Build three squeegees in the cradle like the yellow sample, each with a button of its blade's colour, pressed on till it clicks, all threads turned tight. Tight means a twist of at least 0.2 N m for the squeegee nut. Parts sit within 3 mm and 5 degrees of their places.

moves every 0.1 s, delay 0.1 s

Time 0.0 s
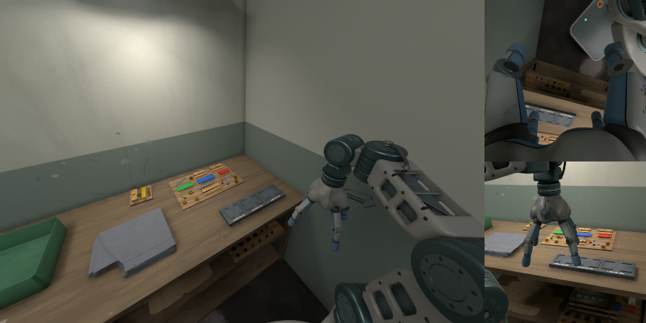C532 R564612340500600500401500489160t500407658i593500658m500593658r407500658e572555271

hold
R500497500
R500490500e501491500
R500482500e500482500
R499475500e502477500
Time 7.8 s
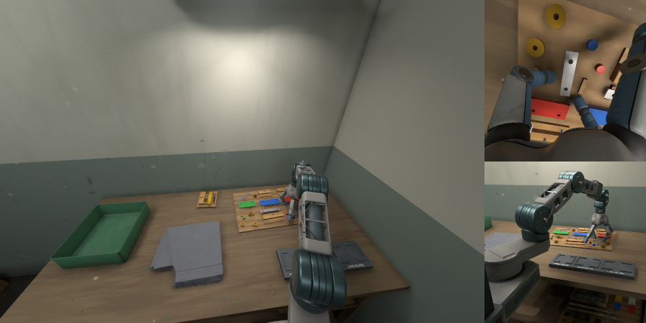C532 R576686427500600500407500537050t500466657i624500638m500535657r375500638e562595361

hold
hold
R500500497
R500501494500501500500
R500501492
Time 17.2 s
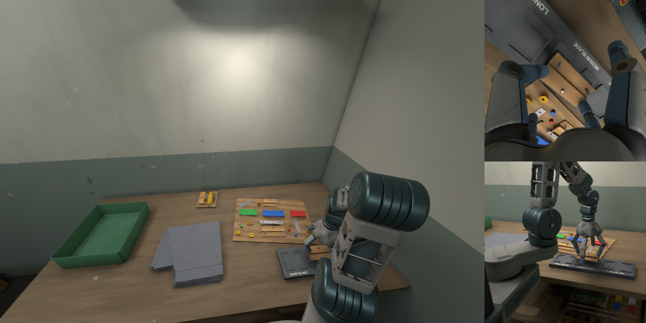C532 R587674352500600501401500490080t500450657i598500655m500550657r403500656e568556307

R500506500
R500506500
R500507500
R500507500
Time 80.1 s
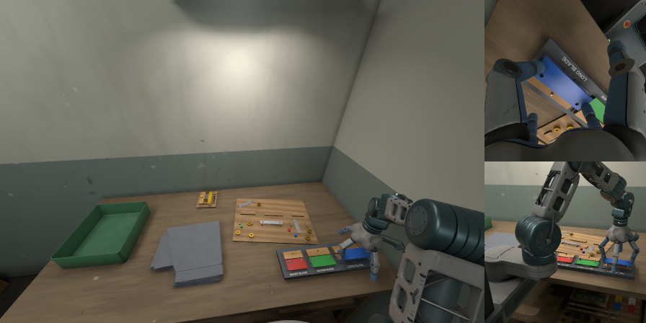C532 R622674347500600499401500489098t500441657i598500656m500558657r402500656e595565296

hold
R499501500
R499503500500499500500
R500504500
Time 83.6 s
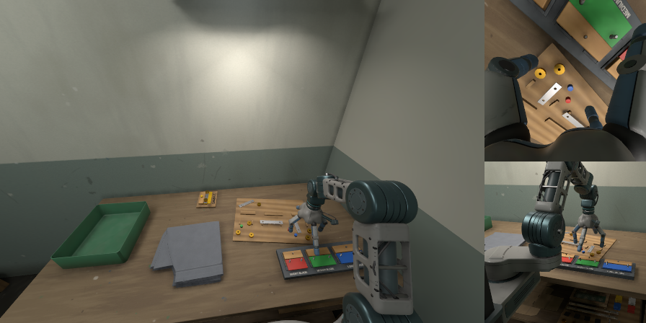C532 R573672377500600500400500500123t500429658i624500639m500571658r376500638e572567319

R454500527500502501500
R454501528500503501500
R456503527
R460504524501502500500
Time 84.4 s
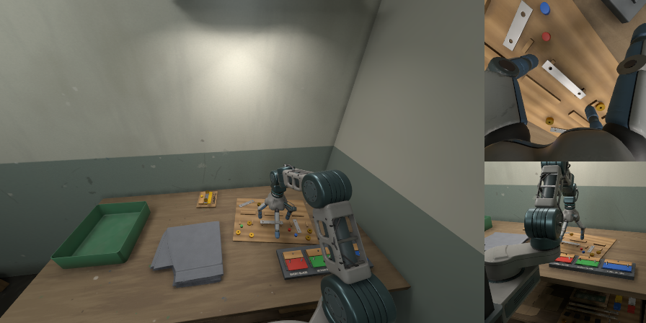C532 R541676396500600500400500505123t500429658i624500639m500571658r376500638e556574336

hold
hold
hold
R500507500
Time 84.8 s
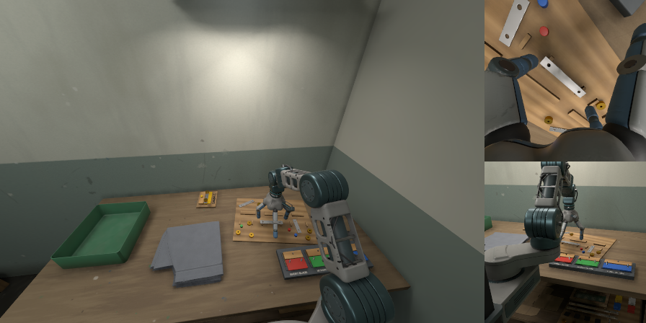C532 R541676396500600500400500505123t500429658i624500639m500571658r376500638e556574336

R500514500
R500517500
R500515500
R501511500
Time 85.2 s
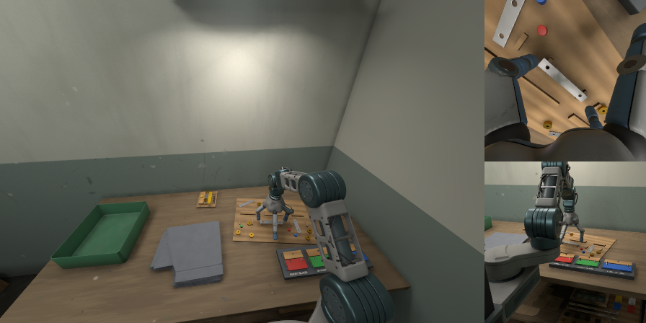C532 R541680397500600500400500505123t500429658i624500639m500571658r376500638e555576337

R501508500
R500504500
hold
hold
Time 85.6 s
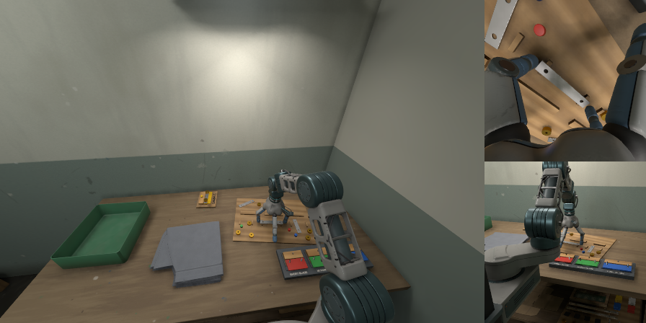C532 R541684397500600500400500505123t500429658i624500639m500571658r376500638e555577339

hold
Rt500505500m500496500
hold
Rt500505500m500496500
Rt500505500m500496500
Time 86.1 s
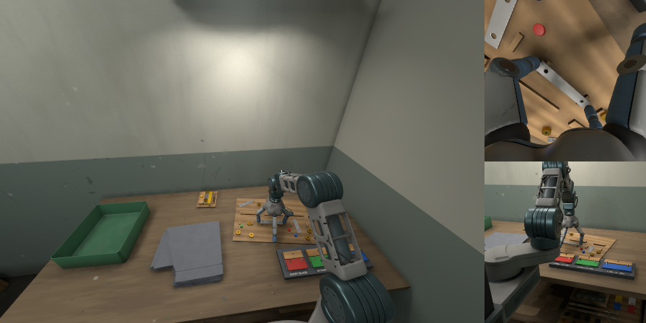C532 R541684397500600500400500505115t500434657i624500639m500568658r376500638e555577339

Rt500503500m500494500r501500501
Rt500504500i498500502m500491500r504500504
Rt500506500i497500503m500490500r505500505
Rt500508500i496500504m500489500r507500506
Rt500510500i496500504m500488500r504500503
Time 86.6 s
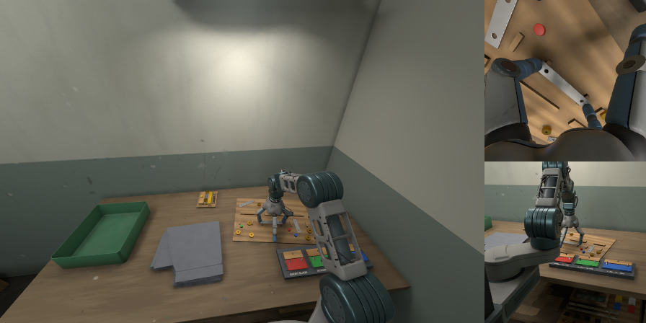C532 R541684397500600500400500505105t500438657i622500640m500561657r380500641e555577339

R500501500t500511499i496500503m500487499r503500502
Rt500509499i496500503m500487499r504500503
Rt500510499i497500503m500485498r507500505
Ri494500505m500484498r507500505
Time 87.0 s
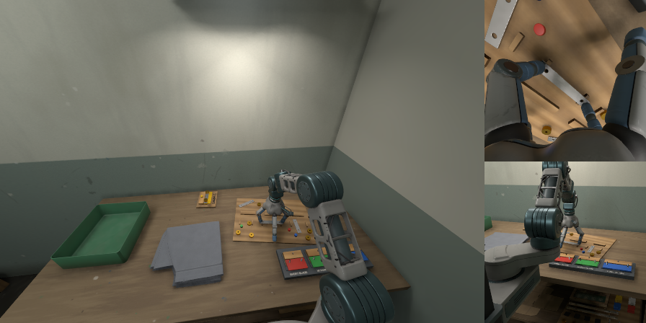C532 R541684397500600500400500505098t500442657i616500645m500559658r386500646e555577339

Rt500511499i494500504m500482498r506500504
R500497500t500512499i497500502m500481498r506500504
R500491500t500513498i499500501m500479497r505500503
R500487500t500514498i495500503m500478497r505500503e503497494
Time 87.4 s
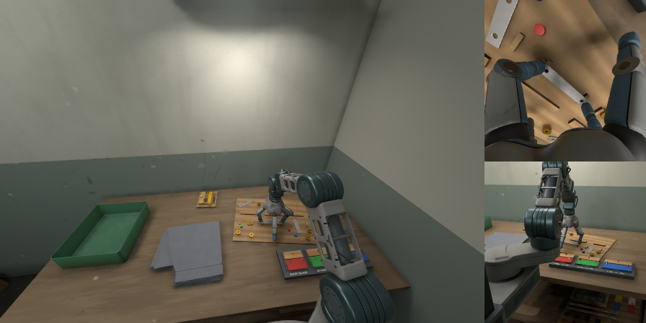C532 R541682397500600500400500505098t500442657i612500648m500559658r393500651e555576338

R500486499t500515498i495500503m500477496r504500502
R500489499t500516498i497500502m500475496r505500502
Ri496500503r505500502
Ri495500503r505500502
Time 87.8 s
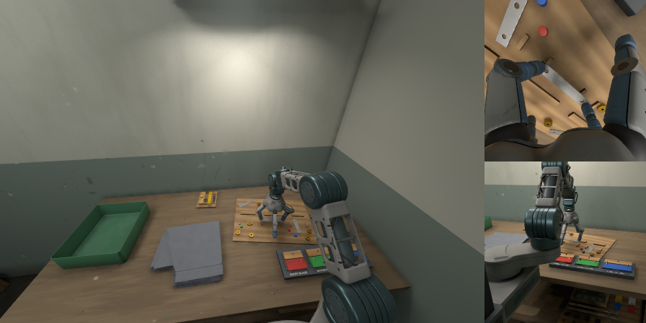C532 R541678396500600500400500505098t500442657i607500651m500559658r399500654e556575336

Ri498500501r504500502
Ri501500499
R501498500i499500500
R503491499
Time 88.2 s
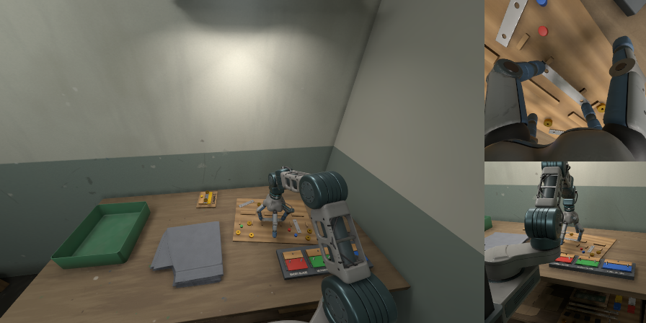C532 R541678396500600500400500505098t500442657i605500652m500559658r402500655e556575336

R508484496i496500502
R521485488500499500500i496500502
R535491480500497500500
R544496475499497500500i496500502
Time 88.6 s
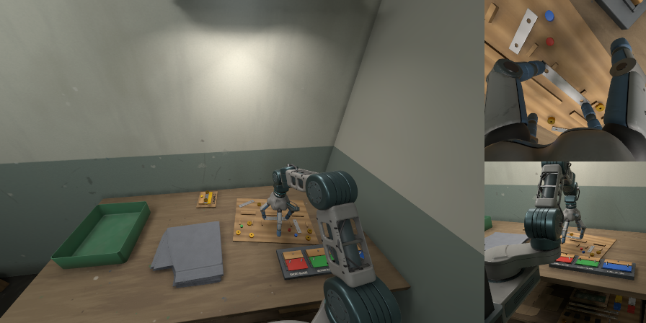C532 R549673392500600501400500503098t500442657i601500654m500559658r402500656e562571330

R545499475499498500500
R545500475499498500500
R545500474500497500500
R546499474500497500500
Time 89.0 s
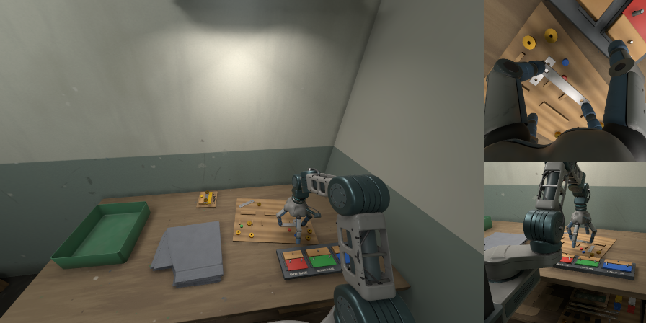C532 R569672381499600500400499499098t500442657i598500656m500559658r403500656e572567320

R545500474500497500500
R545500474500497500500
R546500474
R546500474499498499500e520500479
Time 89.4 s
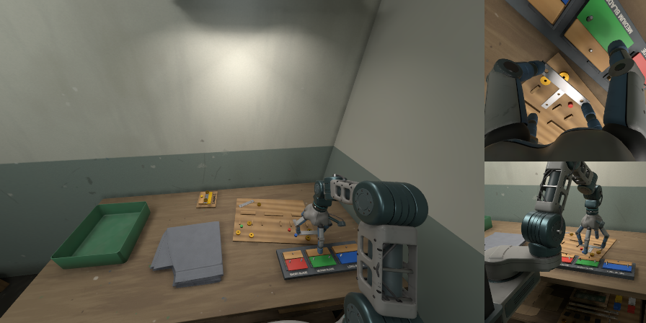C532 R588672369499600501400499495098t500442657i598500656m500559658r403500656e581565311

R545500475499497499500
R545500475500497500500
R545501475500498500500
R543501475500498500500
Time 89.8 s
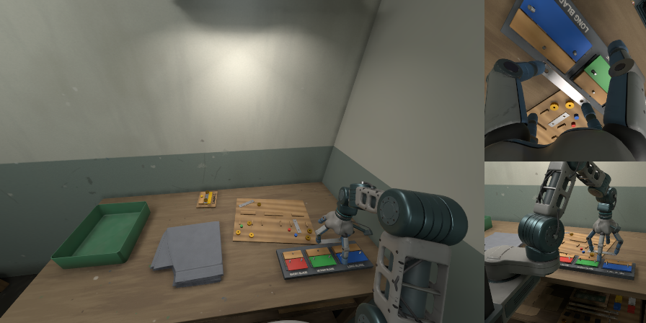C532 R607672358499600500400499491098t500442657i598500656m500559658r403500656e589565303

R540502477500498500500
R532503482
R522504488
R511503494
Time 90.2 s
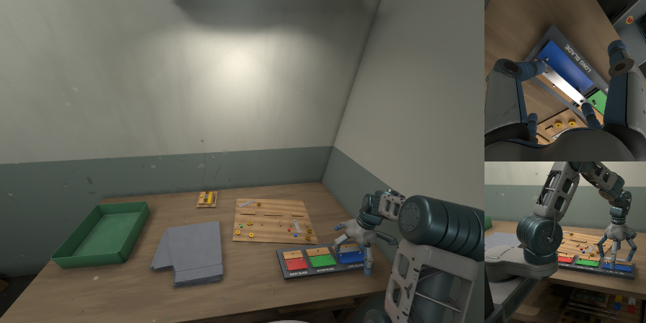C532 R621674351499600500401499489098t500442657i598500656m500559658r403500656e595566299

hold
hold
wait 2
R500501500500499499500
R501503500
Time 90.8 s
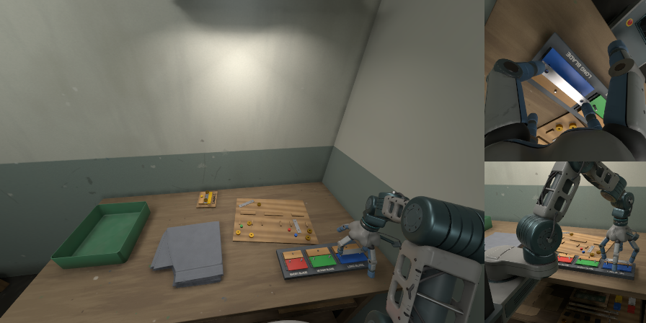C532 R622674350499600500401499489098t500442657i598500656m500559658r403500656e595566299

R501503500
R500503500
R500504500
R500506500
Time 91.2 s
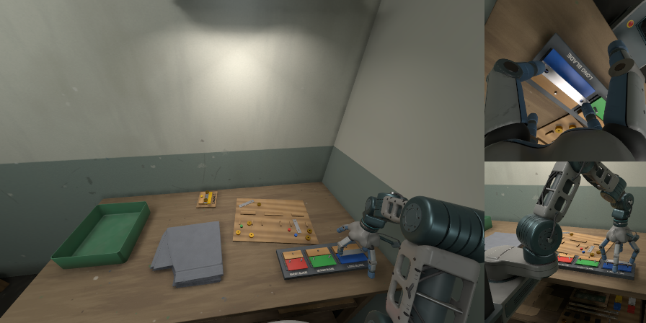C532 R622675350500600500401500488098t500442657i598500656m500559658r403500656e596566299

R500507501
R500508500
R500507500
R500505500
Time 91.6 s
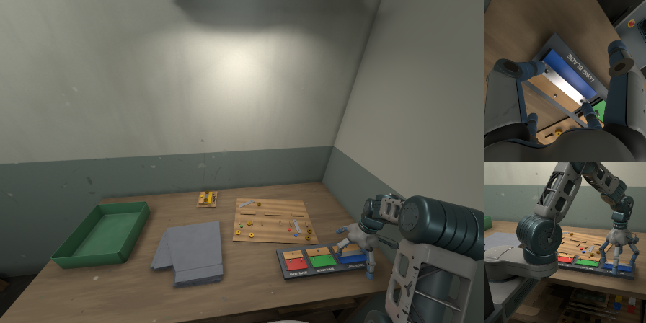C532 R622679350500600500401500488098t500442657i598500656m500559658r403500656e596568301

hold
hold
R500500500
R500499500t500509499i506500497m500483498r493500497
Rt500498500i515500491m500498500r482500490
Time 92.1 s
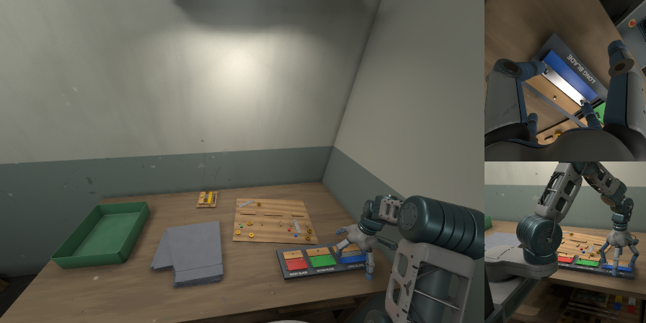C532 R622679350500600500401500488098t500442657i599500655m500559658r401500655e596568301

R500497500t500490500i524500483m500509500r480500487
R497489502t500488500m500511500r484500489
R492483505i512500491r489500491
R480484515500498500500t500497500r492500493
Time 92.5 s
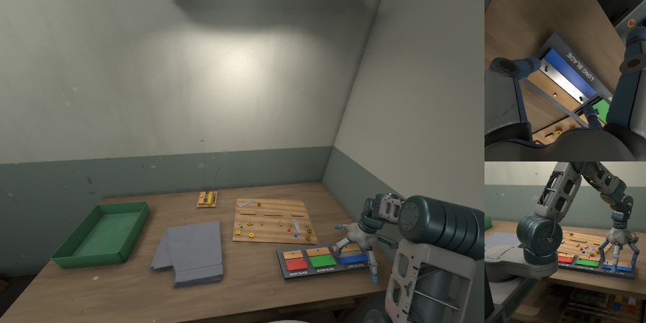C532 R621675351500600500401500488118t500431657i621500640m500568658r381500643e595566300

R467490524500497500500i503500498m500501500
R459496530500496500500
R456499530500496500500
R456500531500496500500
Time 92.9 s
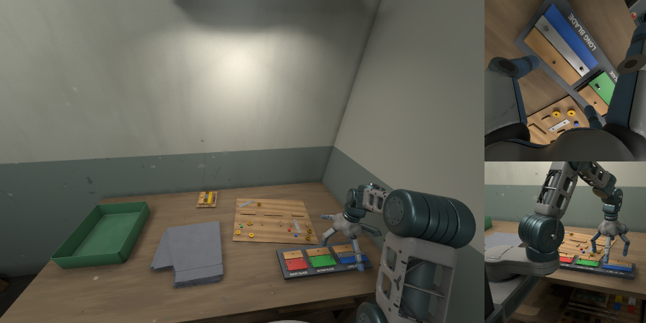C532 R605672362500600500401500483119t500431657i624500638m500569658r376500638e588565306

R456500532500496500500e482505521
R456500531501496500500e482506521
R456500531501496500500e481506521
R456500531501495500500
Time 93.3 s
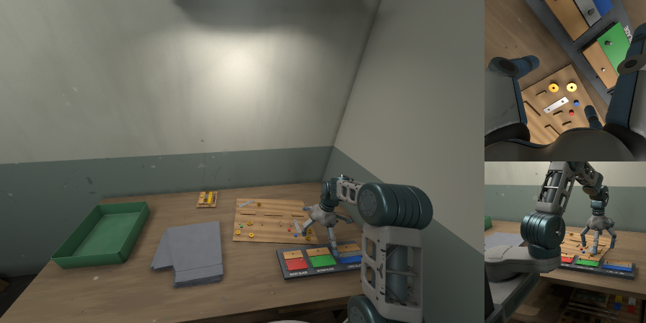C532 R589673374501600501402501478119t500431657i624500638m500569658r376500638e582567313

R456500532500495499500
R456500531500496499500
R456500531501496500500
R457500531501496500500
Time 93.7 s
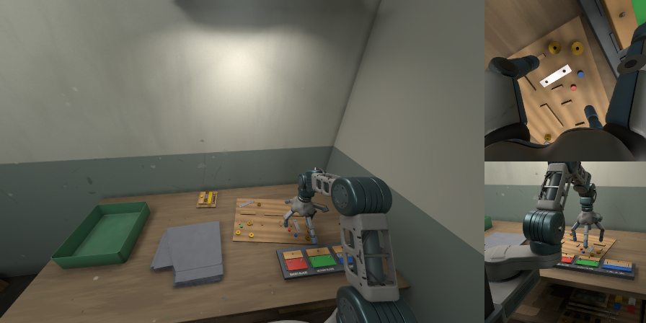C532 R568673389502600501404502471119t500431657i624500638m500569658r376500638e570571326

R457500531501496500500
R456500531501496500500
R456500531501496500500
R457500531501496500500
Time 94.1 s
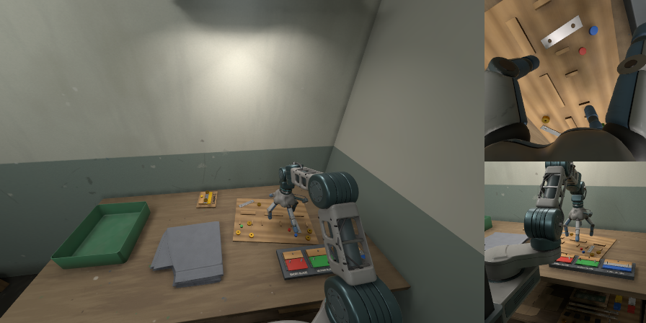C532 R549673403502600502406502466119t500431657i624500638m500569658r376500638e559576338

R456500532500496499500
R456500531500496499500
R456500531501496500500e471523524
R457501531501496500500
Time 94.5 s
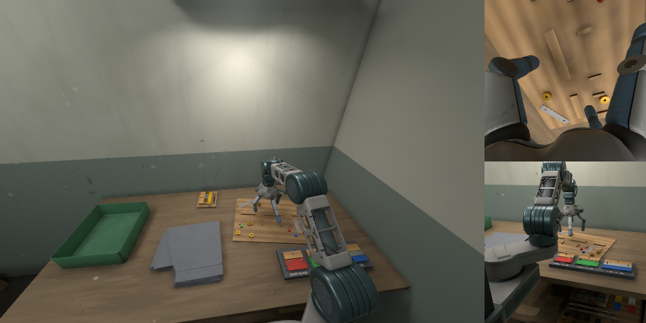C532 R531673416502600501408503460119t500431657i624500638m500569658r376500638e546584349

R458502531501496500500
R457504530501497500500
R461506527501498499500
R472509520
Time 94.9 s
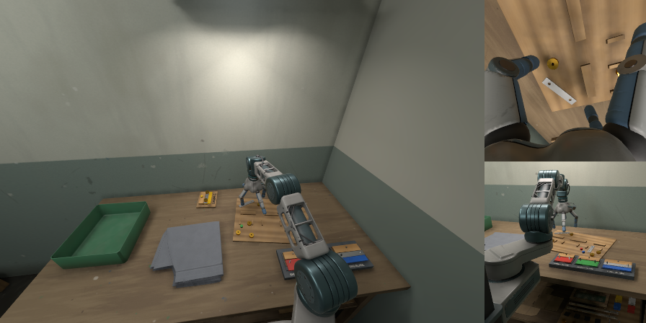C532 R515674428502600502410503457119t500431657i624500638m500569658r376500638e535593357

R481511513
R492507507
hold
R500500500
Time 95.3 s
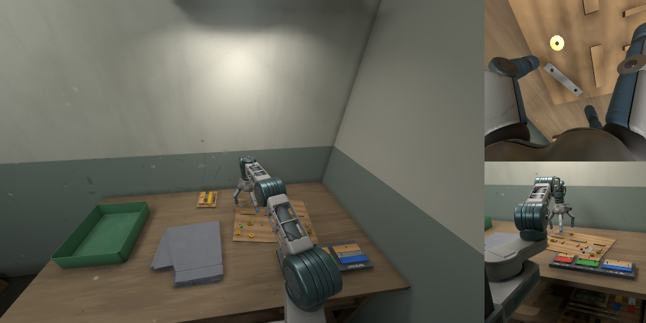C532 R508677433503600502410504456119t500431657i624500638m500569658r376500638e526601363

hold
hold
R500508502499499501500t500506500m500496500
R499515503498498502500
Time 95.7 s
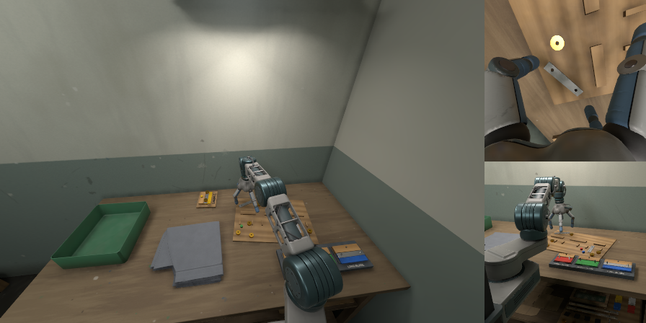C532 R508678433503600502410503456117t500432657i624500638m500569658r376500638e526602363

R499518503498497503500t500505500m500496500
R499516501t500504500m500496500
R501512500m500496500
R500509501t500504500m500495500r500500501
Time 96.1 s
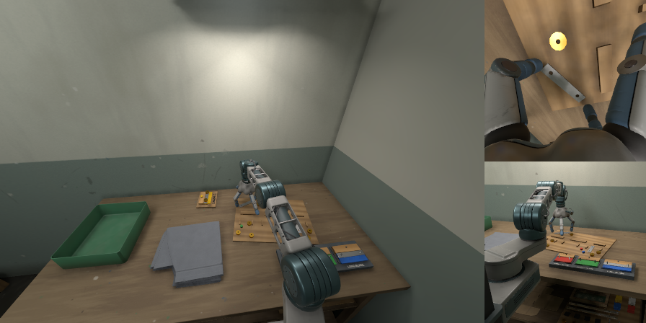C532 R508685433500600500412500453107t500438657i624500638m500564658r376500638e527606365

Rt500511499i497500502m500484499r503500503
R500501500t500503500i499500500m500495500r501500501
Rt500497500i501500499m500502500r500500499
Rt500493501m500507500
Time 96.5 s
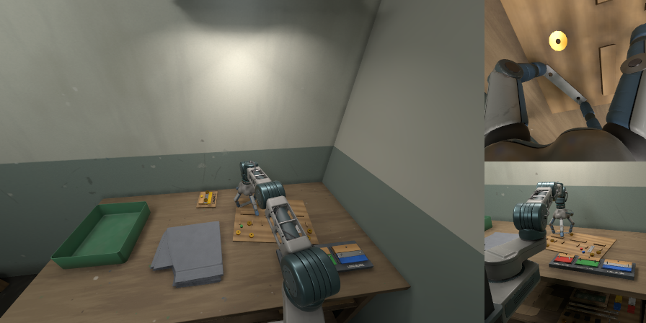C532 R508686434500600500412500453094t500443657i623500639m500557658r377500639e527607365

Rm500506500r499500499
Rt500499500m500502500
Rt500505500m500495500
Rt500505500m500495500
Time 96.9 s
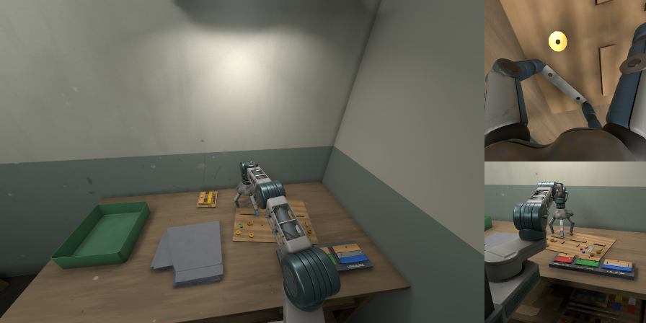C532 R508686434500600500412500453102t500440658i625500638m500561658r376500638e527607365

Rt500505500m500495500
Rt500505500m500495500
Rt500501500m500499500
Rt500506499i497500503m500490499r502500502
Rt500507499i494500505m500489499r504500504
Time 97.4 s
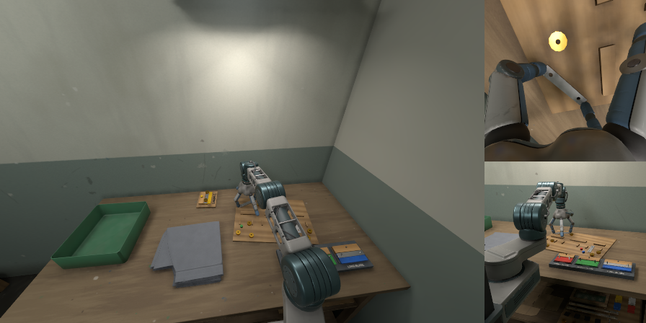C532 R508686434500600500412500453091t500445657i624500638m500556658r376500638e527607365

Rt500508499i493500506m500488499r506500505
Rt500509499i494500505m500487498r507500505
Rt500509499i493500505m500487498r506500505
Rt500510499i493500505m500486498r507500505
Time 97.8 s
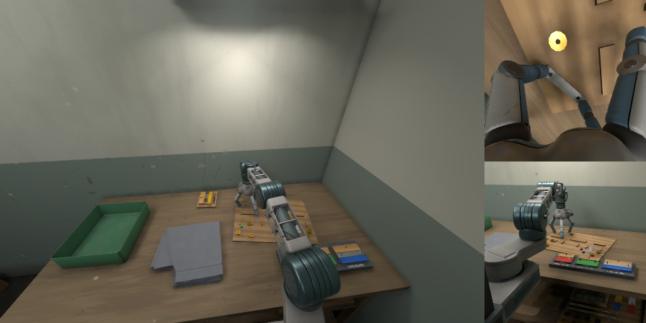C532 R508686434500600500412500453080t500450657i617500644m500550657r384500644e527607365

Rt500511498i493500505m500484497r506500505
Rt500512498i493500505m500483497r507500505
Ri493500505m500481496r506500504
R500497500t500513497i494500503m500480495r503500502
